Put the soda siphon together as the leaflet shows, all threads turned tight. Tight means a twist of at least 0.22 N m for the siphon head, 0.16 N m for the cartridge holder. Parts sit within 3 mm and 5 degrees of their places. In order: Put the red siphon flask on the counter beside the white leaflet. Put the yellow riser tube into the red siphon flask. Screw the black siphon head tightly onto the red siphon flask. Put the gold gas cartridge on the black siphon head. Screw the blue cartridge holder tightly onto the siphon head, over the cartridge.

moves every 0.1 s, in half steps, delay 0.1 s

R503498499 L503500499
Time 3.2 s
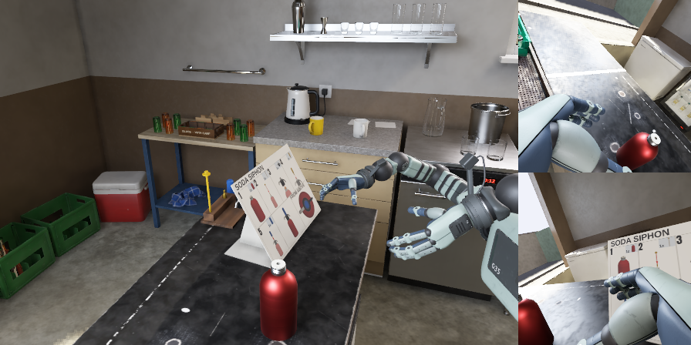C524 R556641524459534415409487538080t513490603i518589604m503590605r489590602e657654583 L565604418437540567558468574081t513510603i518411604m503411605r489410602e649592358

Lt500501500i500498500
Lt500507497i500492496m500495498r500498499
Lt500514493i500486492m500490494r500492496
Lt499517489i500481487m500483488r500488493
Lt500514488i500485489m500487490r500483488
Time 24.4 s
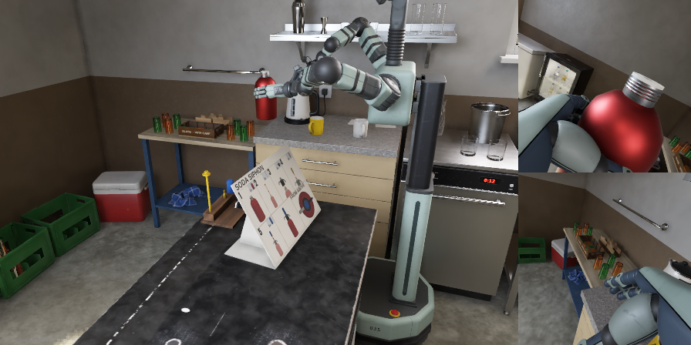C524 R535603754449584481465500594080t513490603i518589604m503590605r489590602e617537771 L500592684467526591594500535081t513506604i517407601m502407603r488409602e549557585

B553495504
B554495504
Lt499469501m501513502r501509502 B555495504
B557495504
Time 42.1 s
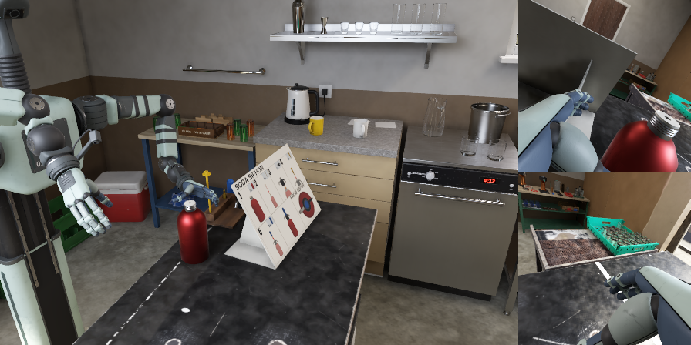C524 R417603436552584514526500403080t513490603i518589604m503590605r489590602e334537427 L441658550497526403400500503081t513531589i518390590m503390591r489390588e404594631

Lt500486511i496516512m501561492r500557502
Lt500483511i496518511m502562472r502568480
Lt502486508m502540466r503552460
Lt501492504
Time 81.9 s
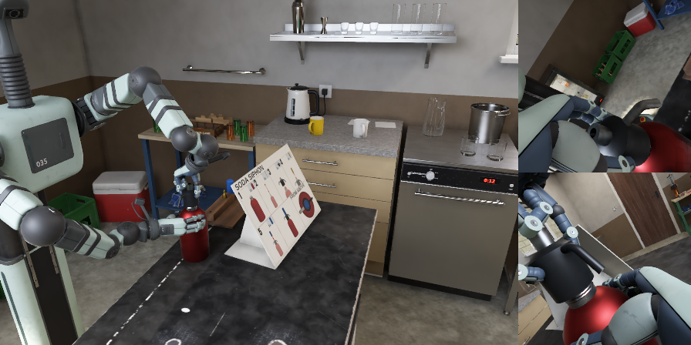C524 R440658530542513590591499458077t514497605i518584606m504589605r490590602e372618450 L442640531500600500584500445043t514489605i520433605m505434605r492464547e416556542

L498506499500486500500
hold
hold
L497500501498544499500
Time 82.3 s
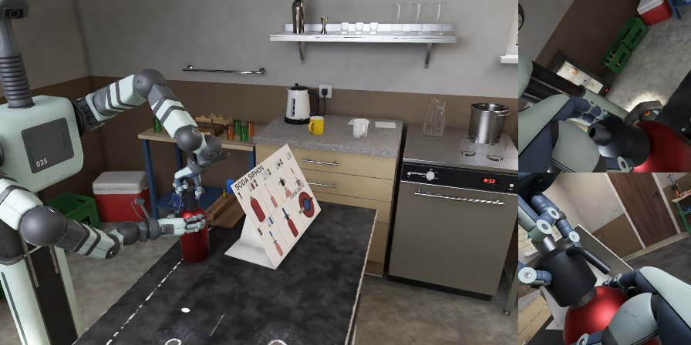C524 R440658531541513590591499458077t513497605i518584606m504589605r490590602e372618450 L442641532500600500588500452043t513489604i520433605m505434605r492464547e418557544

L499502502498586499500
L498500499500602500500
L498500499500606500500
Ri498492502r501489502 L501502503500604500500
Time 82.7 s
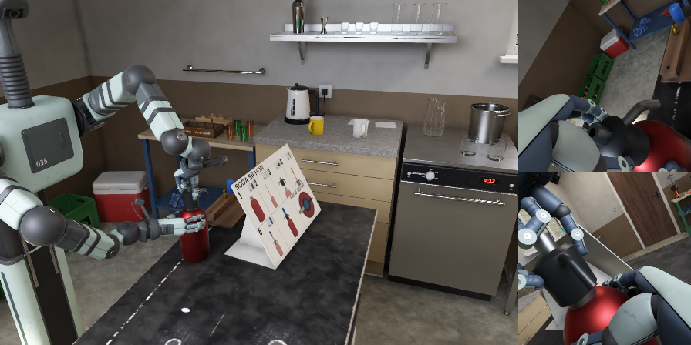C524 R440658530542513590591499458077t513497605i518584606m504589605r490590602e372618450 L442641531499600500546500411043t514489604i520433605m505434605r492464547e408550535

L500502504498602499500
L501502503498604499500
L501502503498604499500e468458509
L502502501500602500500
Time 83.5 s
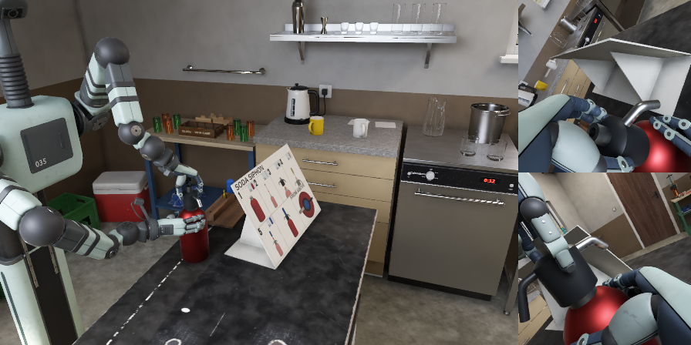C524 R440658530542513590591499458077t513497605i518585606m504589605r490590602e372618449 L442641531500600500413500451043t513489604i520433605m505434605r492464547e396532542

L501504498499604502500
L499504497497598501500e528486586
R500506500 L498504499497590501500e519490572
L497504497497588501500e518498559
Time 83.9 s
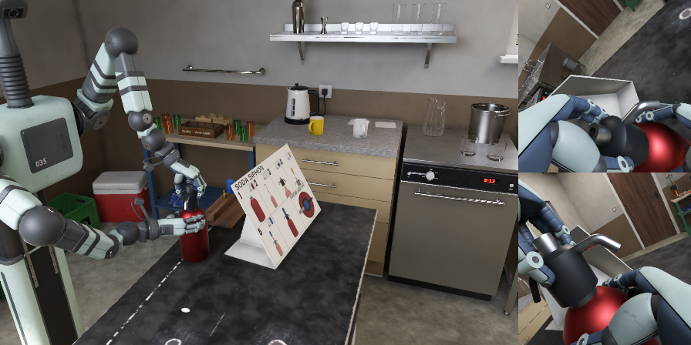C524 R440658530542513590591499458077t513497605i518585606m504589605r490590602e372618449 L442641532500600500403500522043t513489604i520433605m505433605r492464547e400528558

L496504494499590502500e532510573
Rt498535498r500488503 L496504494499594504500
L497504497497598503500
L498504499497602501500
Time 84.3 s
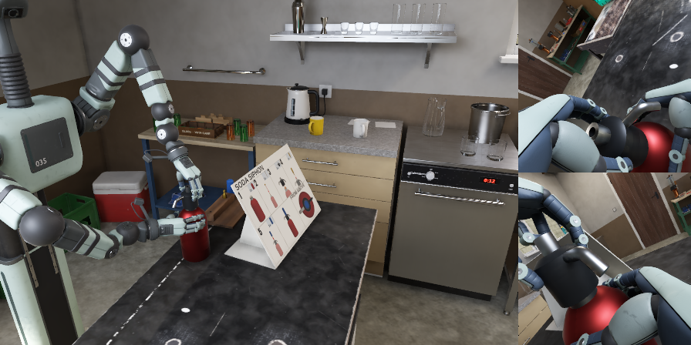C524 R440658530542513590591499458077t514497605i518585606m505589605r490590603e372618450 L442641531500600500437500578043t512489604i520433605m505433605r492464547e407531575

L496504499499606502500
L494504498499606502500
L494504498499606502500
L496504499499606502500
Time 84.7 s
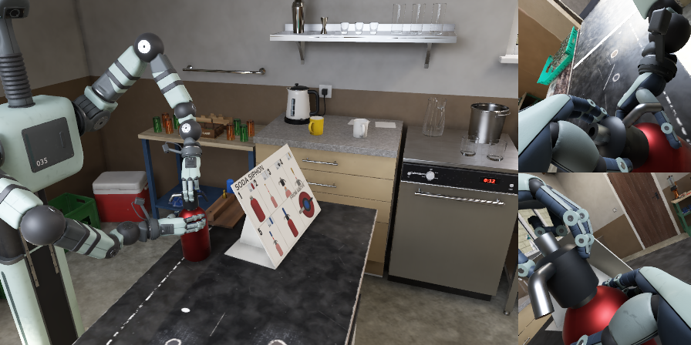C524 R440658530542513590591499458077t514497605i519585606m505589605r490590603e372618450 L442641531501600500509500600043t511489604i520433605m505433605r492464547e414538577

L496504500499606502500
L495504502499604502500t504477496
L495502502501604503500
L496502500501606503500
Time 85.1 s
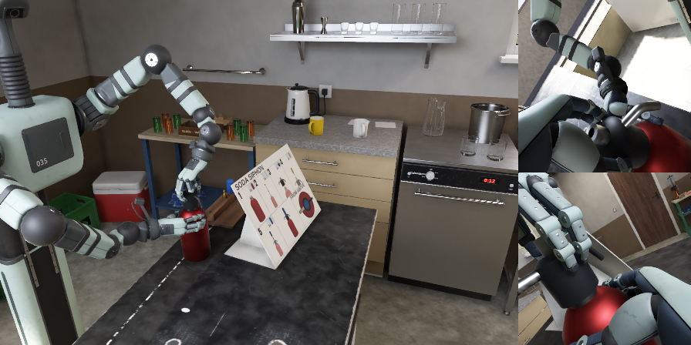C524 R440658531542513590591499458077t514497605i519584606m505589605r490589603e372618450 L442641531501600499576500566043t513489604i520433605m505434605r492464547e419546567

L496502500501606503500
L497502501502604501500
L497502503502604501500
L497502503502602501500
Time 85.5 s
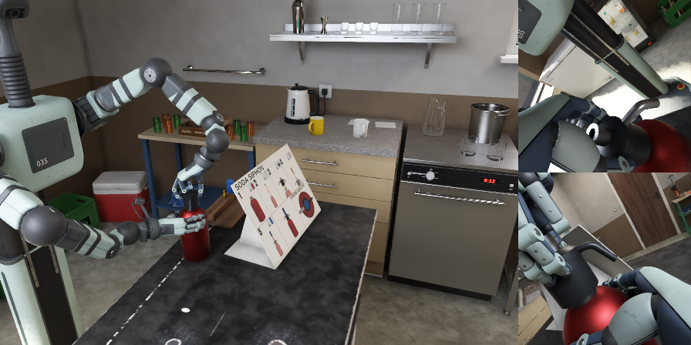C524 R440658531542513590591499458077t514497605i518584606m505589605r490590603e372618450 L442641531500600499600499493043t514490604i520433605m505435605r492464547e418553550

L499502502502604501500
L500502500503590499500
L500500500503550499500
L500500500t500477496
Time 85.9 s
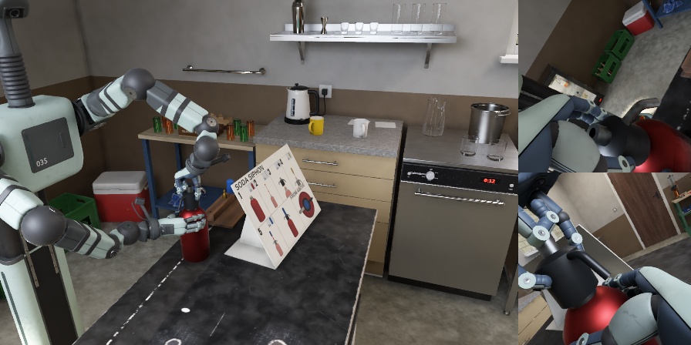C524 R440658531542513590591499458076t514497605i518584606m504589605r490590603e372618450 L441641531500600499574500432043t515489604i520433605m505434605r492464547e409556531

hold
hold
L499502502t499486498i499507499m500505499
Lt500498500i500501500m500501500
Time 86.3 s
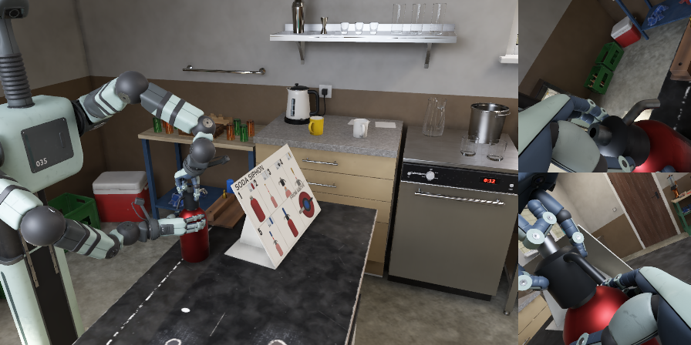C524 R440658531542513590591499458077t514497605i518584606m504589605r490590603e372618450 L442641532499600500572500431043t514490604i520433605m505434605r492464547e409556530

Lt501500500i500499500m500499500
Lt501501500
Li500499500m500499500
Lt500501500i500499500m500499500
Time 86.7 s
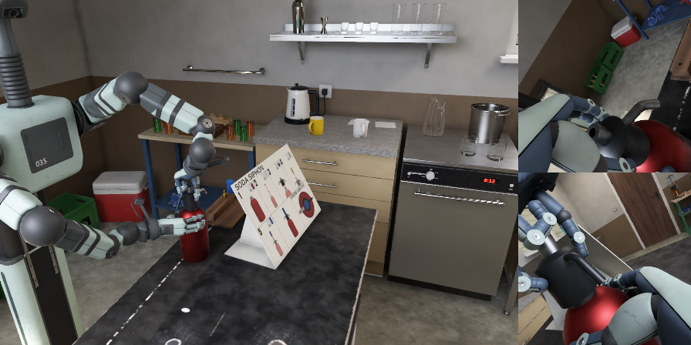C524 R440658530542513590591499458077t514497605i518584606m504589605r490590603e372618450 L442642531500600500572500431047t514492604i520432605m505433605r492464547e409557530

Lt500503500i500496500m500496500
Lt500507500i500493500m500492500r500501503
Lt499505500i500495500m500494500r500501504
Lt499502500r500501505
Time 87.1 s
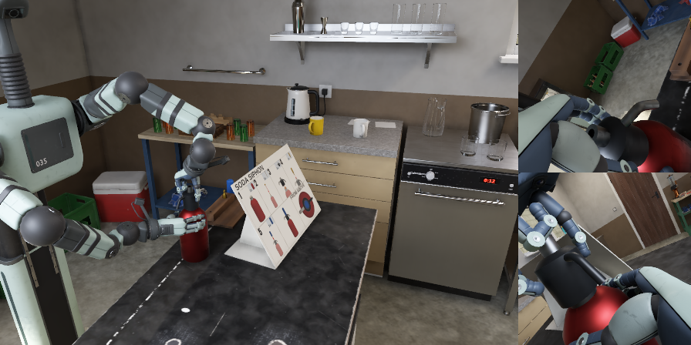C524 R440658530542513590591499458077t514497605i518584606m504589605r490590603e372618450 L442642531500600500572500431059t514497605i520426605m505426605r492465550e409557530

L499492502t499499500r500501505
L500476500r500501504
Rt496535498i498491502m499491501r502488502 L498466499
L498468499
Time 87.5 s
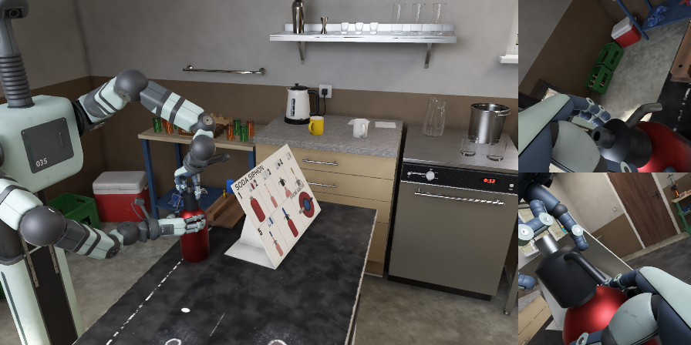C524 R440658530542513590591499458077t514497605i518584606m504589605r490590603e372618450 L442638531500600500572500431058t513496604i520425605m505425605r492466555e408554532

L497478501500484500500
L499488502500442500500
L499496502500408500500
L499500504500396500500
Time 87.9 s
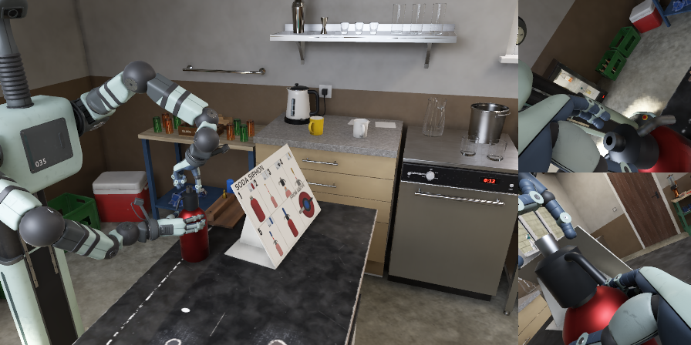C524 R440658530542513590591499458077t514497605i518584606m504589605r490590603e372618450 L442635531500600500593500463058t513496604i520425605m505425605r492466555e415550546

L497500503500394500500
L496498499500392500500
L495498496500394500500
L495500496502394501500
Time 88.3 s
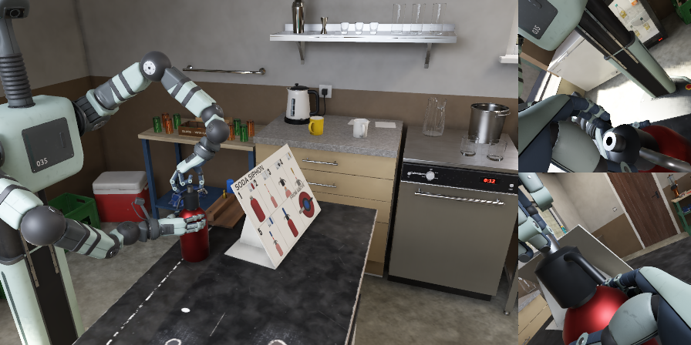C524 R440658531542513590591499458077t514497605i518584606m504589605r490590603e372618450 L442635532500600499591500541058t513496604i520425605m505425605r492466555e418545565

L496500499503394499500
L498500499501394498500
L497498497501394498500
L497498497500394500500
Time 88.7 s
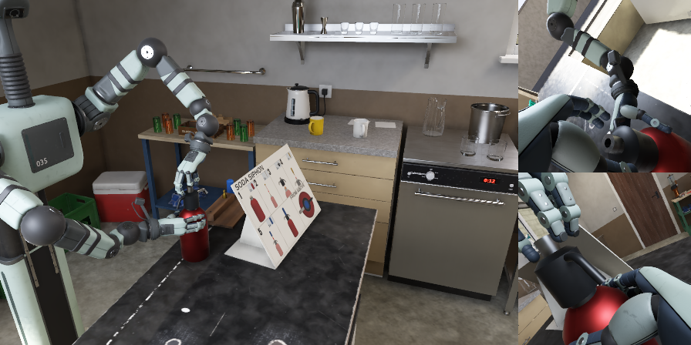C524 R440658531541513590591499458077t514497605i518584606m504589605r490590603e372618450 L442635532500600500534500594058t513496604i520425605m505425605r492466555e412536577

L499500497500394500500
L499500497503394499500
L501500498503396499500
L501498496503396499500
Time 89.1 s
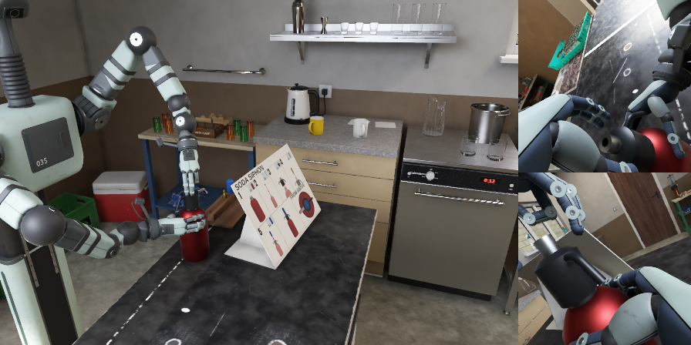C524 R440658531541513590591499458077t514497605i518584606m504589605r490590603e372618450 L442635532500600500457500590058t513496604i520425605m505425605r492466555e404528578

L501498498501398498500e461472429
Rt495536498m500491501 L499500497501402498500e470484434
L501500498501404498500e482496441
L502498501501404498500e496508440
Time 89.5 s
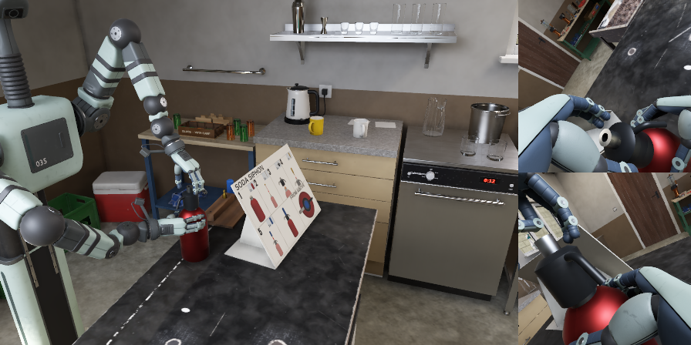C524 R440658530542513590591499458077t514497605i518584606m504589605r490590603e372618450 L441635531499600500408499539058t513496604i520425605m505425605r492466555e397524564

L504496501501402498500e499516426
L504498501503398499500
L502498501503392499500
L499498497501392498500
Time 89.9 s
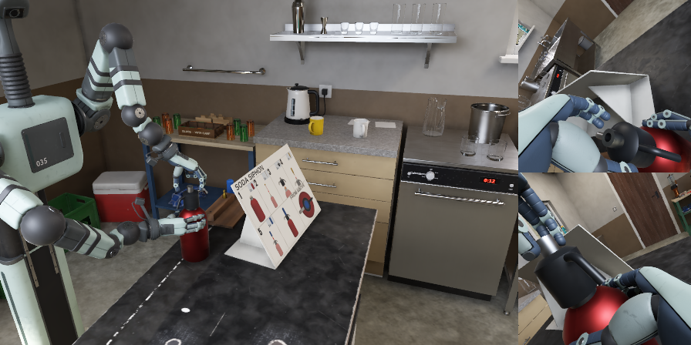C524 R440658530541513590591499458077t514497605i518584606m504589605r490590603e372618450 L442635532499600500406500465058t513496604i520425605m505425605r492466555e394528547

L498498499501392498500e512540447
L499500502501392498500
L501500503500392500500
L499500502500392500500
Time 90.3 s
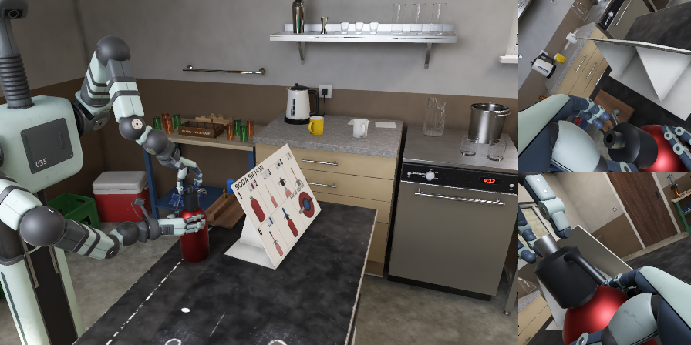C524 R440658530542513590591499458077t514497605i518584606m504589605r491590603e372618450 L442634531500600500460500408058t513496604i520425605m505425605r492466555e398536538

L497500501502392501500
L497500501502394501500
L497500501500394500500
L497500501500394500500
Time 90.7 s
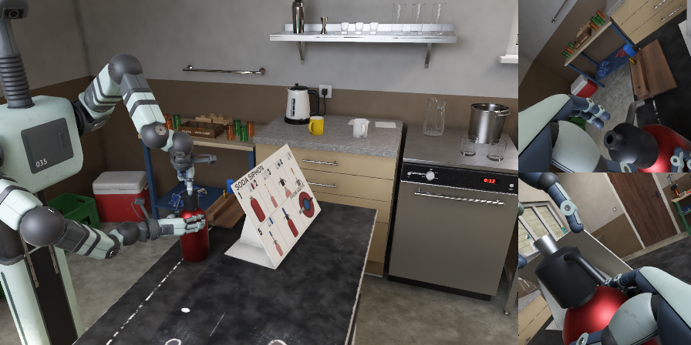C524 R440658530542513590591499458077t514497605i518584606m504589605r491590603e372618450 L442635531500600500538500408058t513496604i520425605m505425605r492466555e407548535

L497500501500394500500e541538522
L497500501500394500500e546524548
L497500503502396501500e550514580
L497510503500426500500
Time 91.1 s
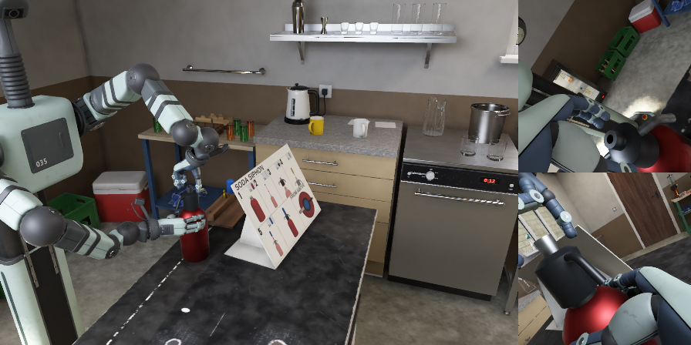C524 R440658530542513590591499458077t514497605i518584606m504589605r491590603e372618450 L442635531500600500593500463058t513496604i520425605m505425605r492466555e417553546

L497524501500468500500
L498528499
L497526497
L497516497
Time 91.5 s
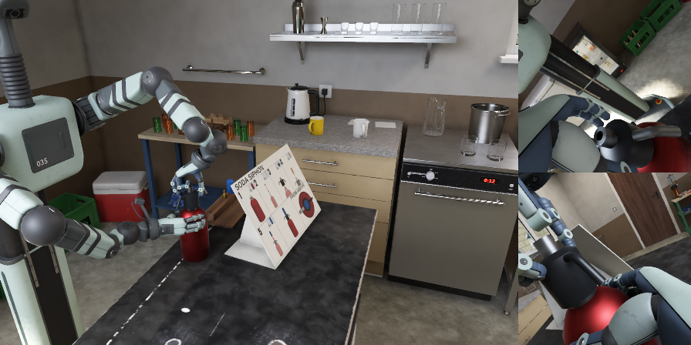C524 R440658530542513590591499458077t514497605i519584606m504589605r491590603e372618450 L442640532500600500597500476058t513496604i520425605m505425605r492466555e421558552

hold
L497500501
L497500501
Lt499499500i500502500m500501500
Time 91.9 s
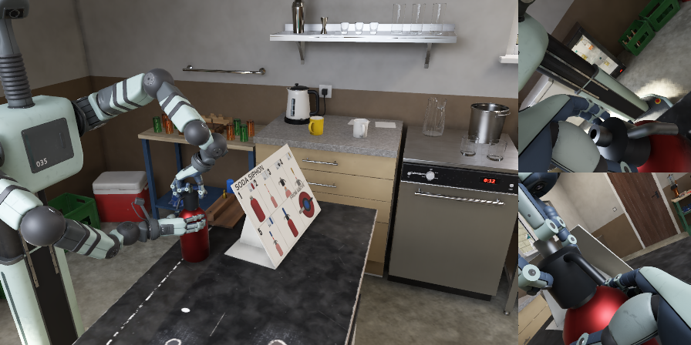C524 R440658531542513590591499458077t514497605i519584606m504589605r491590603e372618450 L442641532500600500597500476058t513496604i520425605m505425605r492466555e422558552

Lt499496500i500505500m500504500
Lt500495500i500506500m500505500
Lt500495500i500506500m500505500
Lt500495500i500506500m500505500
Lt500496500m500505500
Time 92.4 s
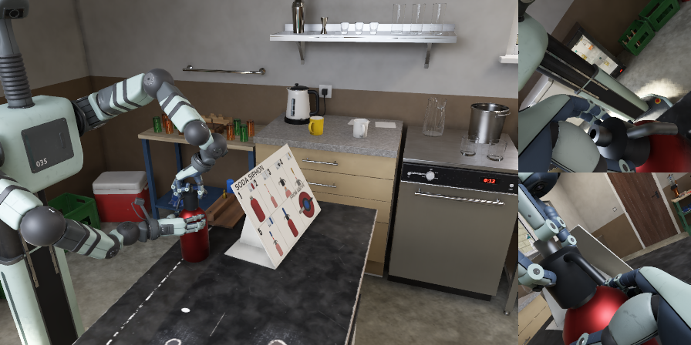C524 R440658530542513590591499458077t514497605i519584606m504589605r491590603e372618450 L442641532500600500597500476048t513492605i520432605m505431605r492466555e422558552

Lt500495500i500502500m500502500
Lt501487499i499506500m500504499r500500498
Lt501479497i499510499m500508498
Lt501479497i499511499r500500497
Lt502478495i499513498m500511497
Lr500500498
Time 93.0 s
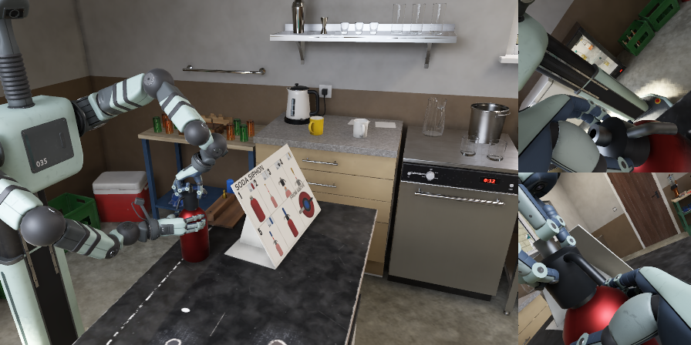C524 R440658530542513590591499458077t514497605i519584606m504589605r491590603e372618450 L442641532500600500597500476043t513489604i520433605m505434605r492466552e422558552

Lt502478496r500500498
L498500499500530500500r500500498
L497500501500574500500
L496500499500598500500t501480496m500509498r500500498
L496500499500604500500t500480497i499512499
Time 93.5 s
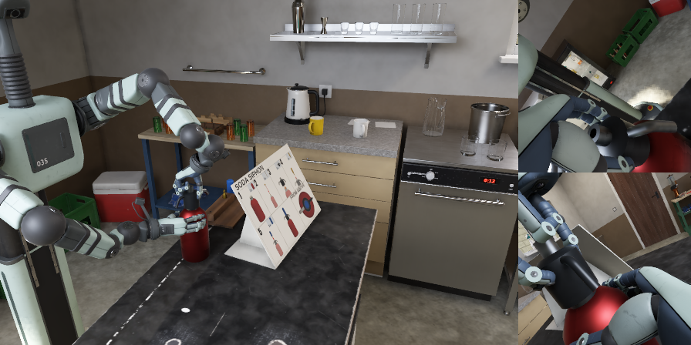C524 R440658531542513590591499458077t514497605i519584606m504589605r491590603e372618450 L442641532500600500583500444043t514489604i520433605m505434605r492466550e414555540

L500500500500606500500t500481497i499511499m501508499r500499498
L501500503499606502500
L501500503497604501500
L499502502498604499500e461458495
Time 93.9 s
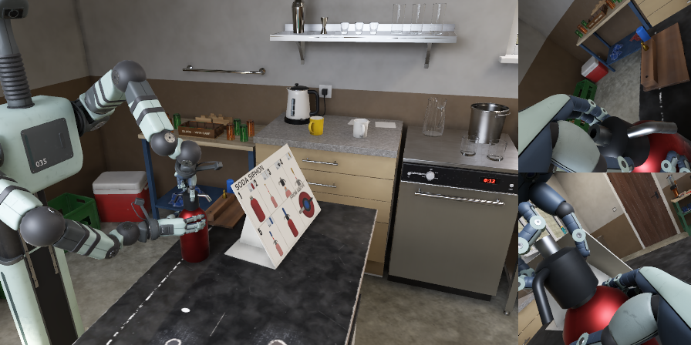C524 R440658530542513590591499458076t514498605i518584606m504589605r491590603e372618450 L442641531499600500519501402043t513489604i520433605m505434605r492465548e403546532

Rm500491501r500487502 L500502500498606499500t501482497m500508498r499499499e474460511
L500500500498604499500e482462523
L502500501498606499500
L503502499499606502500r500499500
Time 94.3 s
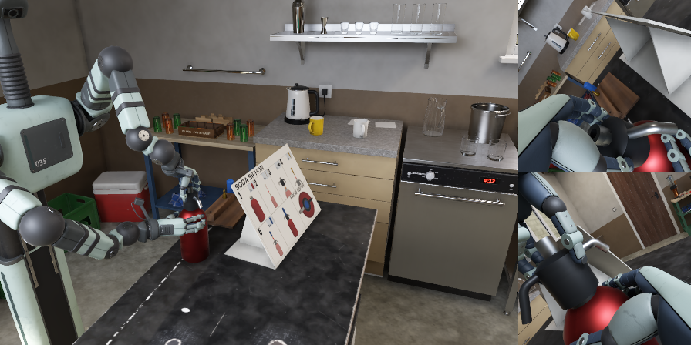C524 R440658530542513590591499458077t514497605i518584606m504589605r490590602e372618450 L442641531500600500444500417043t513489604i520433606m505434605r491464547e397537536

L501502498499606502500
L499502497497606501500
L498502499497602501500
L498504499497598501500e532482588
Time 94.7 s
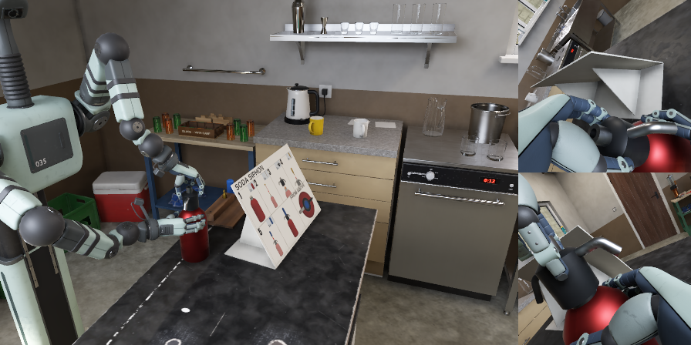C524 R440658530542513590591499458077t514497605i518584606m504589605r490590602e372618450 L442641531500600500402500480043t513489604i520433606m505434605r491464547e397530547

L499504497497594501500t501481497i499512498m500509498e534490595
L497502497497588501500t501480497
L497502497499584502500t502480497
L497504497499586502500
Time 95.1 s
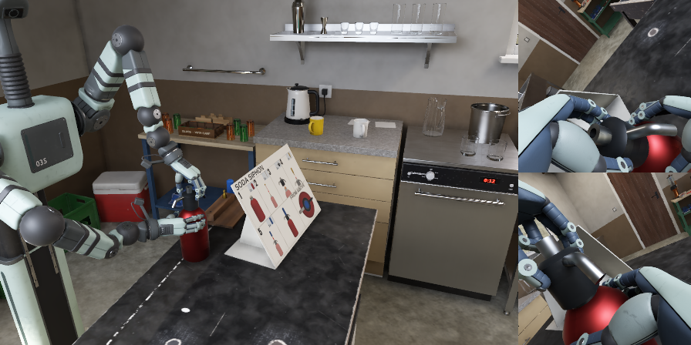C524 R440658530542513590591499458077t514497605i518584606m505589605r490589602e372618449 L442641531500600500411500545043t512489604i520433605m505433605r491464547e405529569

L496504499499592502500t503480497
L496504499497598501500
L496504499497602501500
L496502499499604502500t505479496m500510498
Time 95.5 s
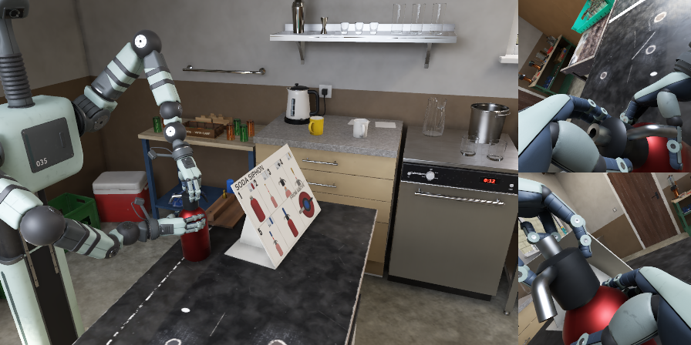C524 R440658531542513590591499458077t513497605i519584606m505589605r490589602e372618450 L442641532501600500459500591043t511489604i520433605m505434605r491464547e410536586

L496502499499606502500
L496502499499606502500
L494502500499608502500
L495502502499608502500
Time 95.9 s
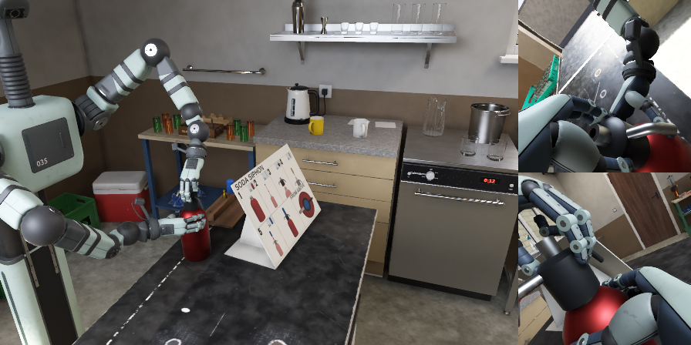C524 R440658530542513590591499458077t513497605i519584606m505589605r490590602e372618450 L442641531501600500535500594043t513490604i520434605m504435605r491464547e416542580

L495502502499608502500m501507498
L496502500501608503500t501479497
L496500500501608503500
Rt497536498r501488503 L497500501501608503500
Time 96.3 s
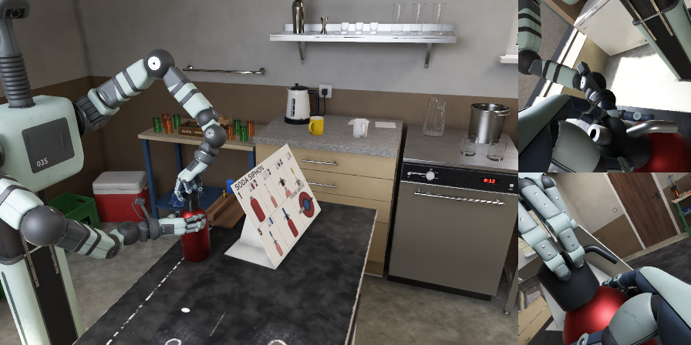C524 R441658531542513590591499458077t513497605i519584606m505589605r490590602e372618450 L442642531501600499591500541043t514490604i520434605m505435605r491464547e420549564

L497502501502606501500t500481497i498510498m500506498
L497500501502580501500t497481497i499510499
L496500499502538501500t494481497m501505499
Lt491478496i500511498m501505499
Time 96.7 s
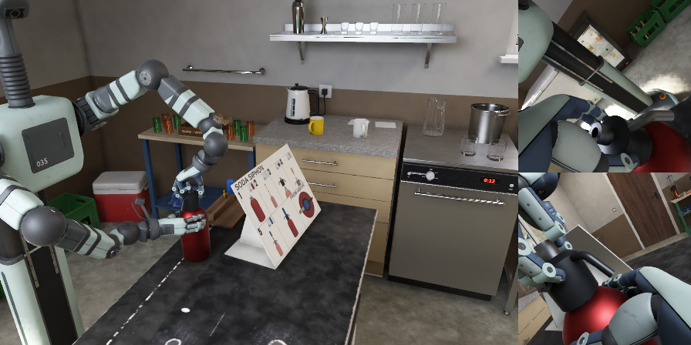C524 R440658530542513590591499458075t514498605i519584606m505589605r490590603e372618450 L442642531500600499598500478043t520490604i519433605m504436605r491464547e418552549

L499500504t491477496i500512498m501506499
Lt490477496
L498500499500510500500t489478495
L498500499500524500500
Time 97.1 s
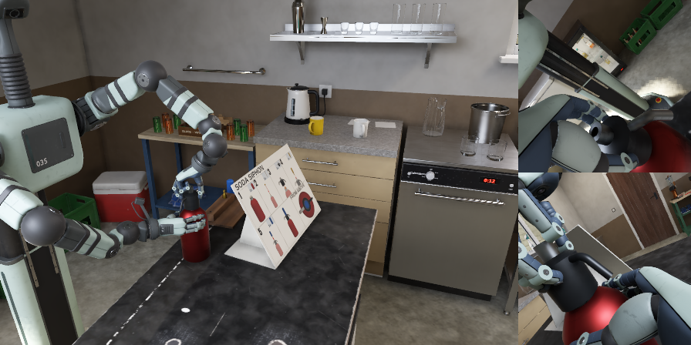C524 R440658531542513590590499457075t514498605i519584606m505589605r490590603e372618450 L442642532500600500597500477043t519489605i519433605m505436605r491464547e417552548

L498500499500532500500t489479495
L499500497500536500500
L498500499500528500500t488479496i501511499m501506499
Lt487480496
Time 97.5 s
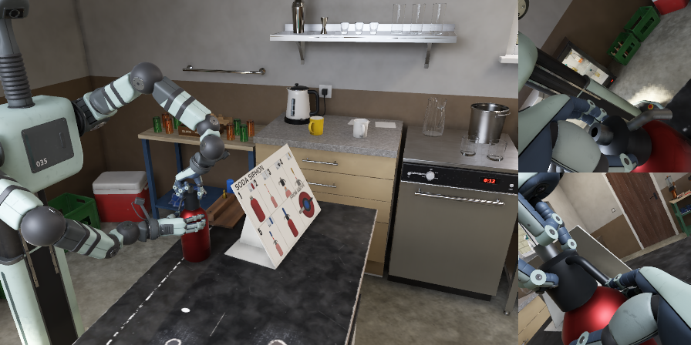C524 R440658530543513589590499457074t514500605i519584606m505589605r490590603e372618450 L442642532500600500590500457043t519490604i519433605m504436605r491464547e414553542

Lt486481497m502505499
Lt487482497i500510499m502504499
Lt487482497i500509499
L496500499500514500500
